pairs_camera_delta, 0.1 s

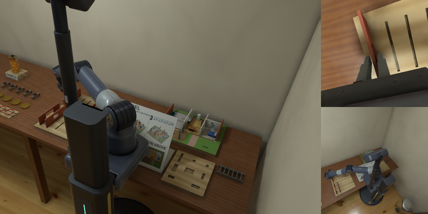R -598 -72 1784, 4 65 76, 91 30 -30, 16. Base. Camera 1062, 8 -81 -57

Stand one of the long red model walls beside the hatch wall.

position x=+0 y=+0 z=+0 grip=-16 | base forward=+0 left=+0 turn_left=+0.0
